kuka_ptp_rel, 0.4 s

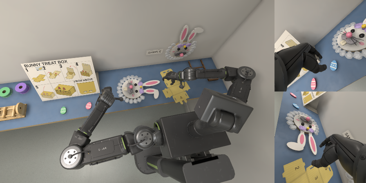R joints 91 51 -101 129 59 -50 41, 431 -73 133, 1 1 -100, 68 74 1, 33, tips 13 8 105, 13 71 105, 5 36 62, -9 34 56, -18 33 50. L joints 105 100 -111 139 58 -60 46, 389 345 151, 0 0 -100, -100 0 0, 13, tips 13 -21 104, 13 -57 105, 6 -37 62, -9 -33 55, -18 -33 50. Torso joints 760. Base. Camera 20 296 1019, 39 -14 -91, -20 -98 7

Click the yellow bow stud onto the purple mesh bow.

R: PTP_REL {A1 1.81, A2 12.99, A3 -0.06, A4 5.46, A5 0.98, A6 -1.72, A7 -0.54}
R: GRIP(33.4)
L: PTP_REL {A1 -0.09, A2 -0.14, A3 -0.15, A4 -0.18, A5 -0.14, A6 0.19, A7 0.06}
